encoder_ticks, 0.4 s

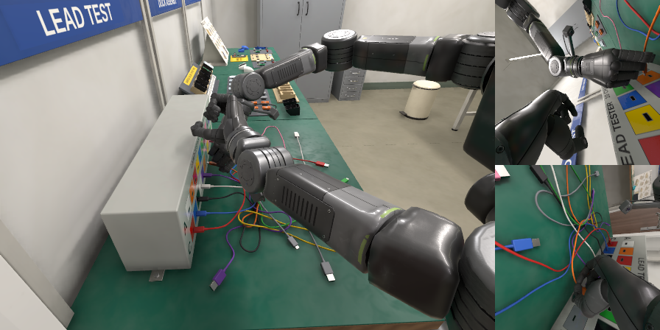R joints 94 49 -98 78 107 -45 -86, 630 -264 30, 54 -16 -83, -6 97 -23, 0, tips 17 45 107, 18 57 108, 7 45 65, -10 42 58, -22 41 52. L joints 88 8 -95 68 -107 -18 111, 656 -186 207, 89 -46 2, 45 86 -22, 10, tips 18 -29 106, 17 -65 108, 6 -43 74, -10 -41 66, -22 -39 60. Torso joints 221. Base. Camera 572 329 431, -3 -83 -56, -100 5 -2
3113,2602,928,2934,3264,1533,1064,0,17,45,107,18,57,108,7,45,65,-10,42,58,-22,41,52,3046,2139,971,2818,832,1848,3308,10,18,-29,106,17,-65,108,6,-43,74,-10,-41,66,-22,-39,60,221,0,0,2048

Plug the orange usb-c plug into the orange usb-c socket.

3065,2617,979,2885,3368,1502,1010,0,18,49,105,19,53,106,7,44,68,-10,41,60,-21,40,54,3046,2139,971,2818,832,1848,3308,9,18,-29,107,17,-64,107,6,-43,74,-10,-41,66,-21,-39,60,221,0,0,2048
